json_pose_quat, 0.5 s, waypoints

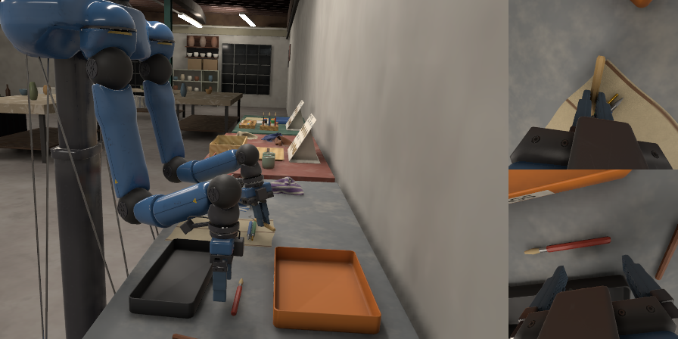R 411 -438 857, 0 0 -100, 0 -100 0, 94. L 490 -5 861, 27 -10 -96, -84 -51 -18, 12. Base. Camera 517 -1359 1342, -4 97 -22, 100 5 4
{"right": {"position": [0.411, -0.438, 0.857], "rotation": [0.000, -1.000, 0.000, 0.000], "gripper": 0.094}, "left": {"position": [0.490, -0.005, 0.861], "rotation": [0.025, -0.857, 0.495, -0.142], "gripper": 0.012}, "base": [0.000, 0.000, 0.000]}

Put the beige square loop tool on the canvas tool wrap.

{"left": {"position": [0.452, 0.027, 0.862], "rotation": [0.028, -0.765, 0.626, -0.149], "gripper": 0.009}}
